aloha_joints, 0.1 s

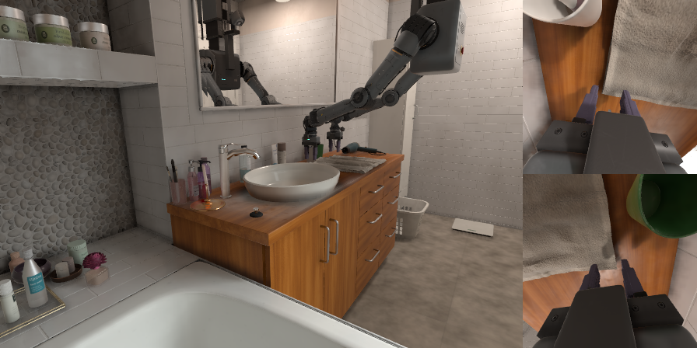R joints 36 3 -15 41 -38 -72 -42, 577 -167 232, 0 0 -100, 100 0 0, 41. L joints 34 0 -13 44 -29 -75 -51, 577 155 232, 0 0 -100, -100 0 0, 42. Torso joints 599. Base. Camera -260 1687 544, 60 -76 -23, -79 -61 -3
[0.587, 0.003, -0.224, 0.764, -0.506, -1.308, -0.897, 0.45, 0.623, 0.047, -0.267, 0.720, -0.665, -1.257, -0.734, 0.44, 0.599, 0.000, 0.000, 0.000]

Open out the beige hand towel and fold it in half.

[0.642, -0.006, -0.273, 0.604, -0.442, -1.195, -0.936, 0.45, 0.666, 0.037, -0.323, 0.580, -0.581, -1.151, -0.792, 0.42, 0.599, 0.000, 0.000, 0.000]
